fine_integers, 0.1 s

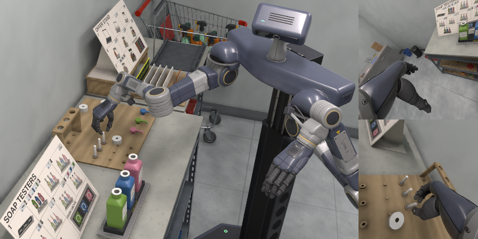R 457 -499 81, 0 0 -100, 100 -9 0, 18, tips 15 31 125, 24 64 125, 7 63 126, -10 40 66, -22 39 60. L 349 351 381, 0 0 -100, -100 0 0, 96, tips 15 12 123, 21 -106 124, 4 -106 125, -13 -107 122, -28 -104 102. Base. Camera 1238 943 1286, -52 -63 -57, -80 60 6
45718,-49892,8111,-23145,-21198,22,1792,1474,3060,12482,2383,6421,12523,661,6282,12563,-993,4048,6615,-2171,3867,5985,34863,35051,38082,22193,-22185,-7,9600,1503,1199,12309,2110,-10565,12424,399,-10619,12530,-1255,-10691,12154,-2815,-10436,10223,0,0,0

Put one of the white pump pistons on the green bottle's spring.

45771,-49921,6233,-23157,-21210,17,847,1475,3649,12381,2383,5981,12523,660,5702,12462,-996,4045,6555,-2150,3869,5997,34871,35062,38069,22201,-22193,-23,9600,1503,1199,12309,2110,-10565,12424,399,-10618,12530,-1255,-10691,12154,-2815,-10436,10223,9,0,0
